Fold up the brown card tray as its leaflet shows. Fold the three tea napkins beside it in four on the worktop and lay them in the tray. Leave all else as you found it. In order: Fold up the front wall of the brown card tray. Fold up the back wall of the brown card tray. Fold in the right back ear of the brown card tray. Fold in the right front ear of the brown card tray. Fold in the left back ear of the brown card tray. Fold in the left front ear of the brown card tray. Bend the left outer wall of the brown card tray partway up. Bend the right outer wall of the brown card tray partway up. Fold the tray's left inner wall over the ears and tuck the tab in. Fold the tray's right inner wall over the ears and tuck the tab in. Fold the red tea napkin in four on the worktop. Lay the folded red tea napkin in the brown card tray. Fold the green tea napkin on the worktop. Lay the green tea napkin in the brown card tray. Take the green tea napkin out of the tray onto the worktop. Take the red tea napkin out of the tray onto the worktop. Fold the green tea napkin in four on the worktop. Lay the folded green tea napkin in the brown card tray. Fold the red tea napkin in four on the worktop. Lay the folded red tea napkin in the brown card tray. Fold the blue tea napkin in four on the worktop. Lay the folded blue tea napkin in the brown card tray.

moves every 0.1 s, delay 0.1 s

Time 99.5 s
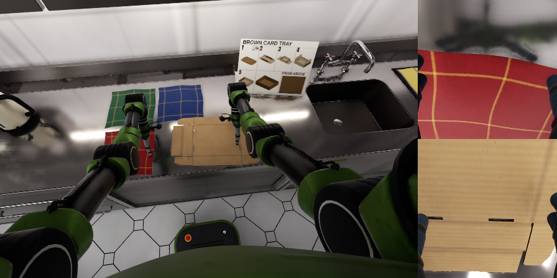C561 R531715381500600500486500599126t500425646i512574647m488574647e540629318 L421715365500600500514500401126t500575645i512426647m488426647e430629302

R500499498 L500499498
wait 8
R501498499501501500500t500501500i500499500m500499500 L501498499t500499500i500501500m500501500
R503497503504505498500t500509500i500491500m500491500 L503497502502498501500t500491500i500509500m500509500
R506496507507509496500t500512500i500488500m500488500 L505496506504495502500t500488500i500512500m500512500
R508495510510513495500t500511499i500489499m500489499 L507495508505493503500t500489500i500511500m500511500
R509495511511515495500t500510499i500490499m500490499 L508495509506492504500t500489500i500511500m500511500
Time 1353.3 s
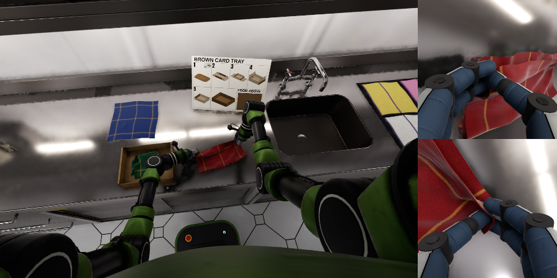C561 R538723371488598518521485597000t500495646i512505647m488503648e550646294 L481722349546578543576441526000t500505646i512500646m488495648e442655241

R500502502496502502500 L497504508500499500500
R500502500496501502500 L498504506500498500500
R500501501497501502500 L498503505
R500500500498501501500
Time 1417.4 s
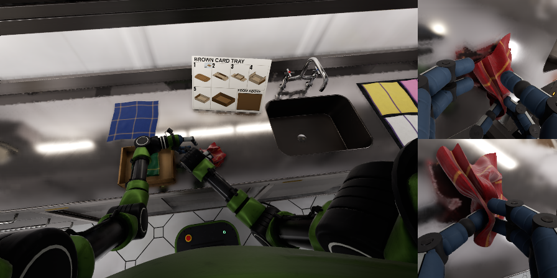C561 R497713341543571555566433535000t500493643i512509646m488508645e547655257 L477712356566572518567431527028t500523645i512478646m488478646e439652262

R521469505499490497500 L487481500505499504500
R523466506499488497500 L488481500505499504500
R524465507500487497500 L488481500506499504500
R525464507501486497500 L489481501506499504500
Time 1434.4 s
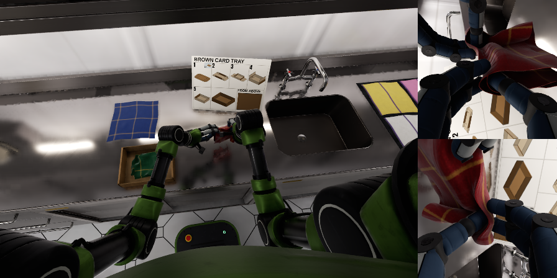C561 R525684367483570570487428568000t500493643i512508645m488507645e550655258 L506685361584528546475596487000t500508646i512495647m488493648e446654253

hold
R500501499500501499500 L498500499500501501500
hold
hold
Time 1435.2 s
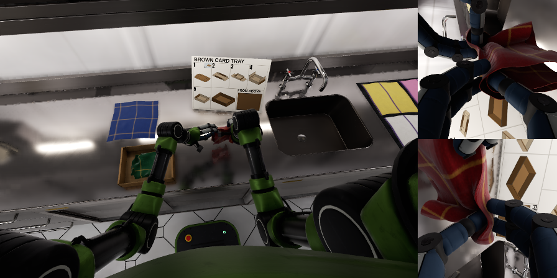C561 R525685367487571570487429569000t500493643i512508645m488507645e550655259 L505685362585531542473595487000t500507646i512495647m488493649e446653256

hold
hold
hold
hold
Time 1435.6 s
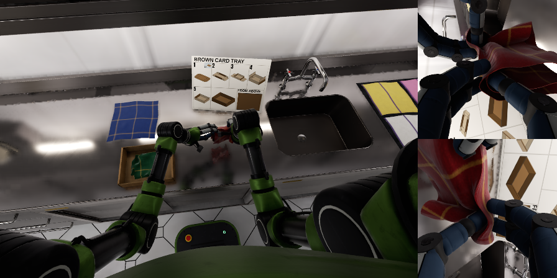C561 R525685367487571570487429569000t500493643i512508645m488507645e550655259 L505685362585530542473595487000t500507646i512495647m488493649e446653256

hold
R502504501500498500500 L502503501500501500500t500487494m500512494
R504508502500497499500t500504498i500495498m500496499 L504507503500501501500t500488495i500509496m500511495
R506511503500496499500i500496499m500497499 L505511504500502501500
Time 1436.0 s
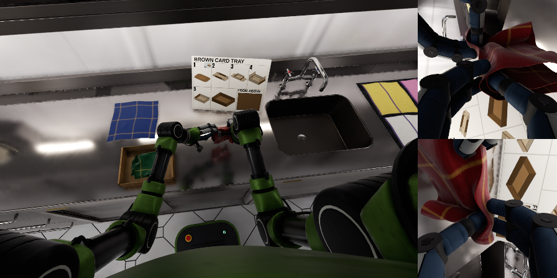C561 R525686367486571570487429569000t500493643i512508645m488507645e550655259 L505686362586531542473595487000t500507646i512495647m488493649e446653256

R506512503501495499500t500503499 L505512504500502502500t500489495i500508496
R506513503501495499500 L505513503500502502500m500510495
R505514502501494499500 L504513503501503502500t500490495
R504514501500494498500 L504514502t500490496i500508497
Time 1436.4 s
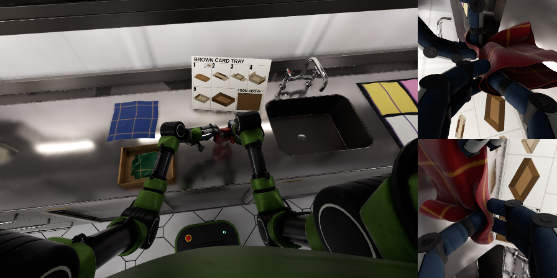C561 R527690369483570569483429568000t500493644i512508646m488507645e550655259 L507690364586532540471595487000t500507646i512495647m488493648e447652259

R503515501500494498500 L503515502501503502500m500510496
R503516500500494498500 L502515501500503502500
R502516500501493498500t500503499i500497499m500498499 L501515500501503502500
R501516498501494499500 L500516499502503503500
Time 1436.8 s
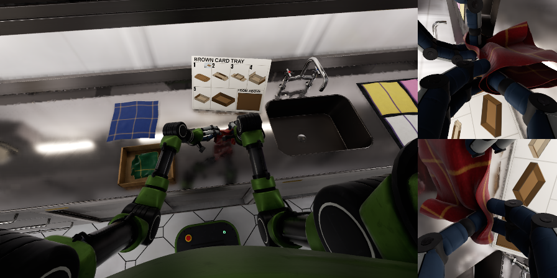C561 R528694369480571568477429567000t500493644i512508646m488507645e550655259 L508695365587533537469594489000t500507646i512494648m488492648e448652261

R499516496502494499500 L498516496504504505500
R496517491502495500500 L496516492506504507500
R494517487503495501500 L493517487507504508500
R492517483504495502500 L492517482508504509500
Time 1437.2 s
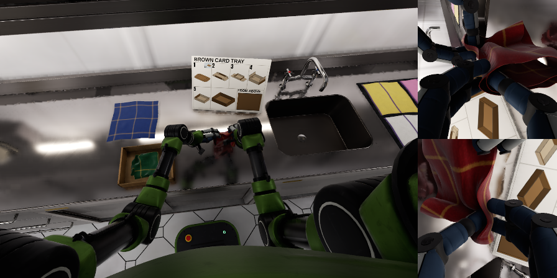C561 R527700368476570568472428564000t500493644i512508646m488507645e550655257 L508700364586536535463593494000t500507646i512494648m488492648e448652261

R492517480504495502500 L491516480509505509500
R493517478504496502500 L492516478509505509500
R494516477504498501500 L494516478509505508500
R495516476504499501500 L495516477509505507500
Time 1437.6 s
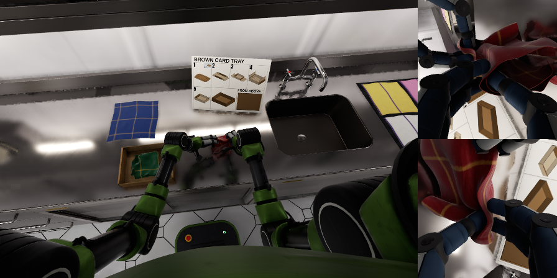C561 R525705363472566569471425560000t500493644i512508646m488507645e552655251 L505705358584541534455589505000t500507646i512494648m488492648e447653256

R496515475504500502500 L496515476509505507500
R497515474503500502500 L497514475509505507500
R499515474503500502500 L498514474509505507500
R500514475503500501500 L500514474509505506500
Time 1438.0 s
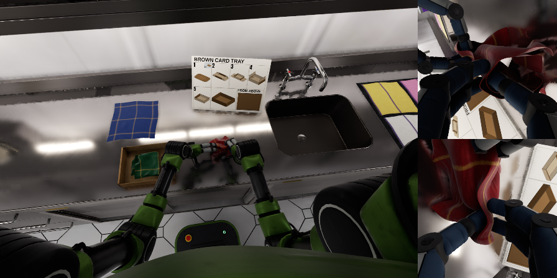C561 R524710355470563572472423557000t500493644i512508646m488507645e554655242 L504710351583544534449584516000t500507646i512494648m488492648e445654248

R501514475 L501513475508505505500
R502513476502500501500 L501513475507504504500
R502512476 L502512476506504503500
R502512477 L501511478506503503500
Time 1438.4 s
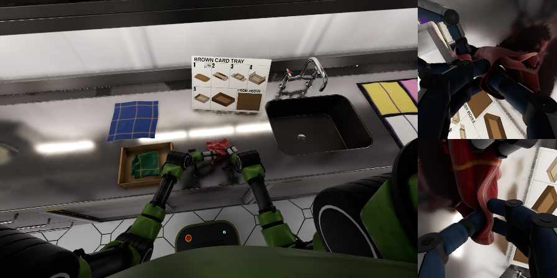C561 R524715348470561573473421555000t500493644i512508646m488507645e556654235 L504715344582546534445580525000t500507646i512494648m488492648e444655241

R502511479 L502510479506503503500
R502509483 L502509482505503503500
R502509486 L501509485504502503500
R501507489499500499500 L501508489
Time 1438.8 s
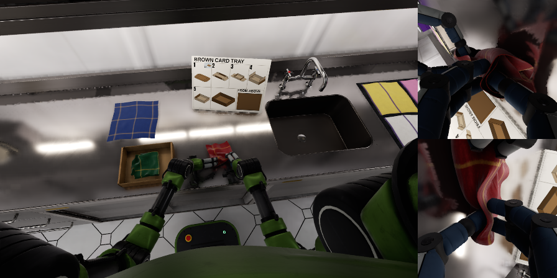C561 R524718342469561573473421554000t500493644i512508646m488507645e557652230 L505718338582547534443576532000t500507646i512494648m488492648e442655235

R501507491497500498500 L501508491502501501500
R501506493496500498500 L500507492
R501505494496500498500 L500505494
R500504495496500498500 L500504495
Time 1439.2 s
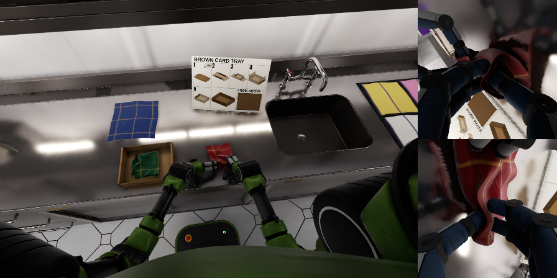C561 R525721340470563572472423557000t500493644i512508646m488507645e558652228 L505721335581547534443575534000t500507646i512494648m488493648e441655233

R500504496496500498500 L500504496
hold
hold
hold
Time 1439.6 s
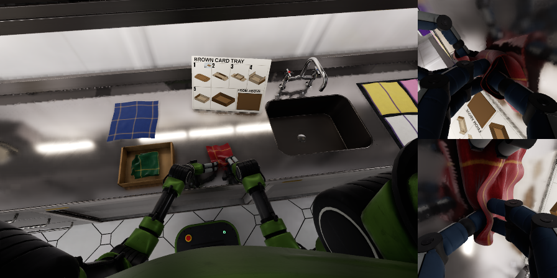C561 R525722339472566569470425559000t500493644i512508646m488507645e558652229 L505722334582547534443575534000t500507646i512494648m488492648e441655233

hold
Lt500491496i500507497
Lt500496497i500503497m500505497
Lt500504499i500495499m500497498
Lt500510499i500490499m500491498
Lt500510500i500489500m500490499
hold
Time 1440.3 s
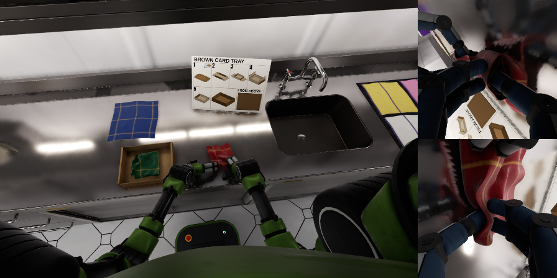C561 R525722339472567569470426560000t500493644i512508646m488507645e558652230 L505722334582547534443575534004t500511645i512490647m488490646e441655233

Li500497500m500497500
Li500499500
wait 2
L500499500
hold
L500499501499499500500
L500499501495497499500
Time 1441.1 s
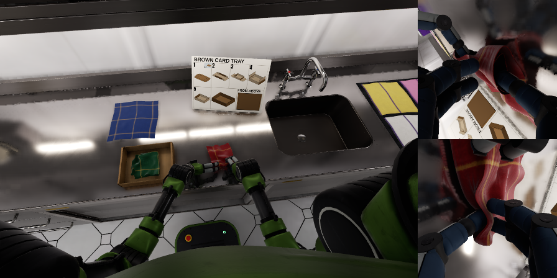C561 R525722339472567569470426560000t500493644i512508646m488507645e558652230 L505722334582547534443575534018t500518646i512483647m488483646e441655233

L500499501490494498500
L500499501486492498500
L499499502485491497500
L499500503484491498500
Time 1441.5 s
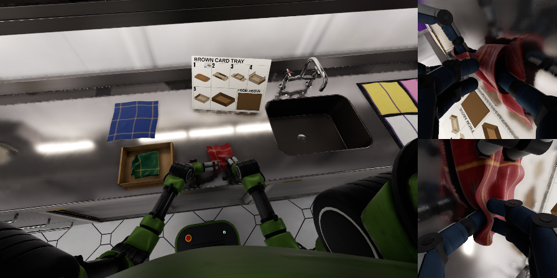C561 R525722339472567569470426560000t500493644i512508646m488507645e558652230 L505722335581548534443578525018t500518646i512483647m488483646e441655234

L498500503484491497500
L499500504484491498500
L498500504484491497500
L499500505484491498500
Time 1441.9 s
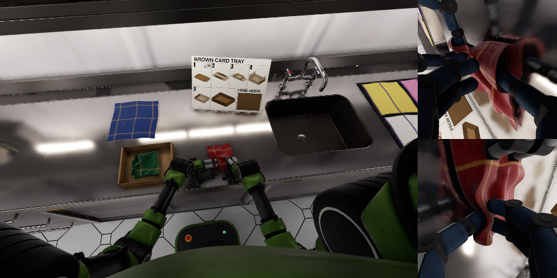C561 R525722339472567569470426560000t500493644i512508646m488507645e558652230 L505722336579552533443582506018t500518646i512483647m488483646e443655238

L498499506484490497500
L498500506484490498500
L498500506485491498500
L499500504489494498500
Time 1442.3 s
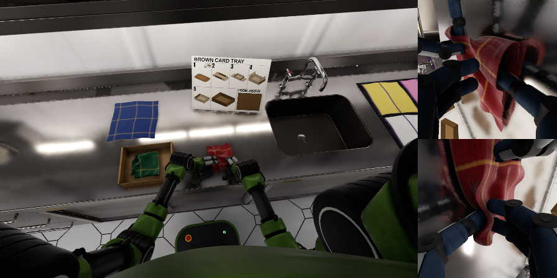C561 R525722339472567569470426560000t500493644i512508646m488507645e558652230 L504722338577555532446583485018t500518646i512483647m488483646e444655243

hold
hold
hold
hold
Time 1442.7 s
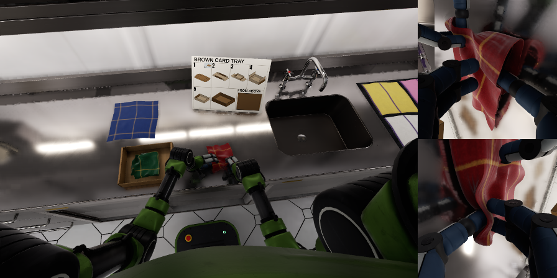C561 R525722339472567569470426560000t500493644i512508646m488507645e558652229 L504723339576557531449582475018t500518646i512483647m488483646e445655246

L501500499t500494500i500505500m500504500
L502500500
L504501500t500494500i500506500m500504501
L504501501t500494500i500506500m500504500
Lt500494500i500506500m500505500
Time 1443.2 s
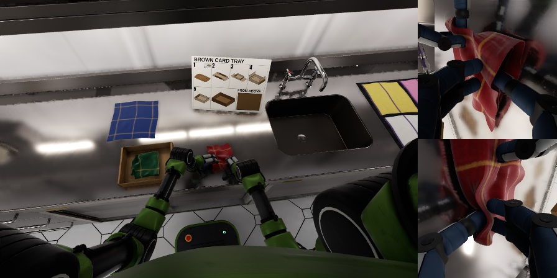C561 R525722339472567569470426560000t500493644i512508646m488507645e558652230 L505723339576557531449582475009t500513646i512488647m488487647e446655247

Lt500494500i500506500m500506500
Lt500494500i500506500m500505500
Lt500494500i500506500m500505500
Li500507499m500506499
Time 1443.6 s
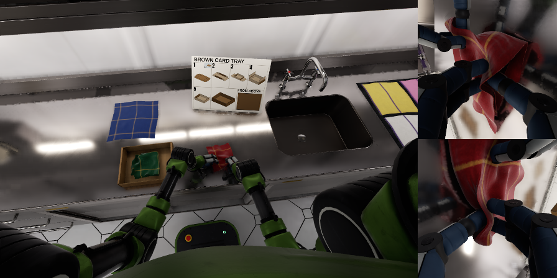C561 R525722339472567569470426560000t500493644i512508646m488507645e558652229 L505723339576557531449582475000t500506647i512493648m488492647e446655247

Lt500497498m500507499
Lt500494498i500506498m500503499
Lt500490496i500508496m500505497
Lt500487494i500510495m500507496
Lt500487494i500511495m500508496
hold
R500499499 L500499499
R499496502 L500497500502500500500
R499493506 L499494501504501500500
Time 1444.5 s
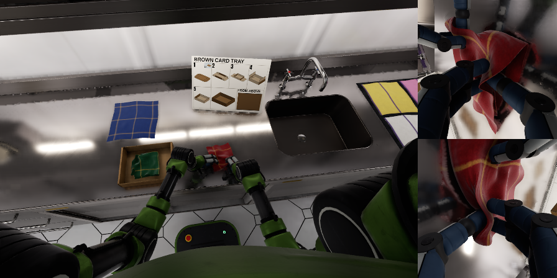C561 R525722339472567569470426560000t500493644i512508646m488507645e558652229 L505723340576557531449582475000t500506647i512494648m488493647e446655248

R498489509501500500500 L499492503505502500500
R498487511501500501500 L498490505506503500500
R497485513502500501500 L498488506507504500500
R497484514 L498486507508505500500
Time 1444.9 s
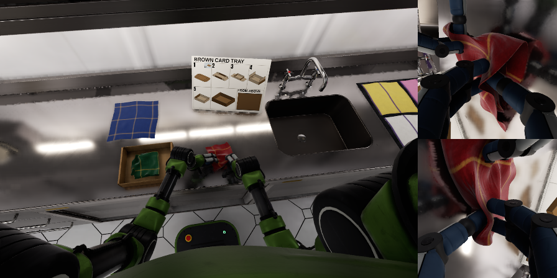C561 R524719342471566569470425559000t500493644i512508646m488507645e557653231 L505721341577556532448583480000t500506647i512494648m488493647e446655247

R497482516502500501500 L498484508509505500500
R498480517 L498482510510505499500
R498478518501501501500 L498480512510505499500
R497476519500502500500 L497478514511505499500
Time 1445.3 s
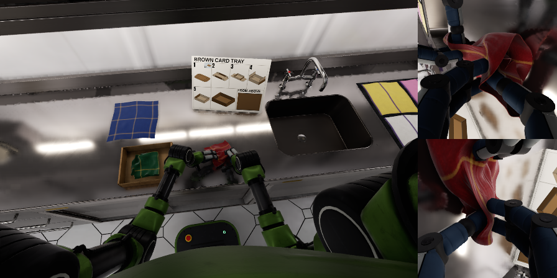C561 R524714347471565570471424558000t500493644i512508646m488507645e556653234 L505716344579552533448585491000t500506647i512494648m488493647e445655246

R497475520499503500500 L497476516510505499500
R497475519499503499500 L497475517510505499500
R498476519499503499500 L498475518510504499500
R498476518 L498474519509504499500
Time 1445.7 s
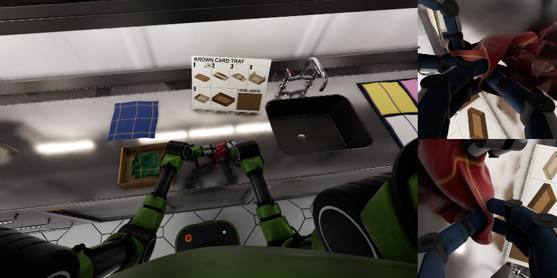C561 R523706353473565571473424559000t500493644i512508646m488507645e555654240 L504709349581548534448586503000t500506647i512494648m488493647e445655247

R498478516499502500500 L498475519508503499500
R499479514499502500500 L498475518508503499500
R499481513499502500500 L498477517507503499500
R499482512500502499500 L498479516507503499500
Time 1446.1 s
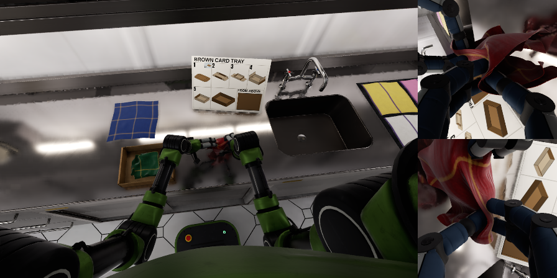C561 R522700358474566570474425561000t500493644i512508646m488507645e553655245 L503701355583544535450585512000t500506647i512494648m488493647e445654249

R499483511500502499500 L498481515506503499500
R499486508 L498483513505502499500
R499490506 L499487509
hold
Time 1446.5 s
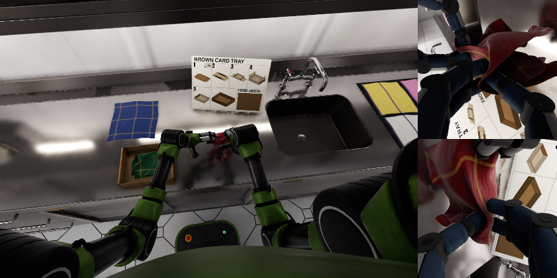C561 R522695362476567571474426562000t500493644i512508646m488507645e552655249 L503695360584541535451585519000t500506647i512494648m488493647e446654252

L500496501501500500500
hold
hold
hold
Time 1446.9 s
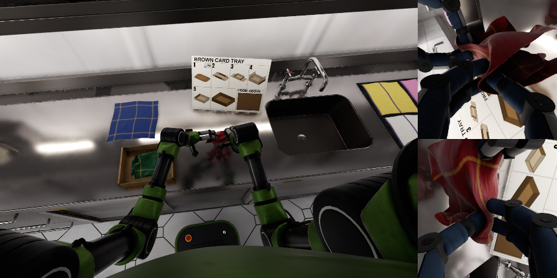C561 R522694362477567571474426562000t500493644i512508646m488507645e552655251 L503694361584540535451585520000t500506647i512494648m488493647e446654253

R500499499
hold
hold
hold
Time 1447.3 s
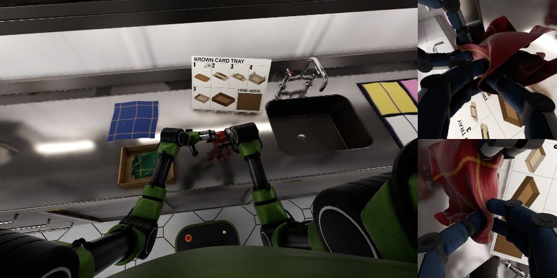C561 R522694362477567571474426562000t500493644i512508646m488507645e552655251 L503694361584540536451585520000t500506647i512494648m488493647e446654253

hold
hold
hold
L499499499500503500500
L499499499499506500500
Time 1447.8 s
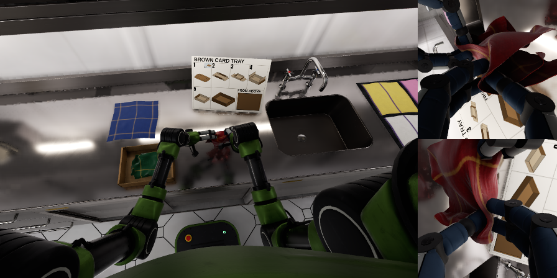C561 R522694362476567571474426562000t500493644i512508646m488507645e552655251 L503694361584540536451585520000t500506647i512494648m488493647e446654253

L499499500498510500500
L499499500498512500500
L498499500497514500500
L498498500497516499500
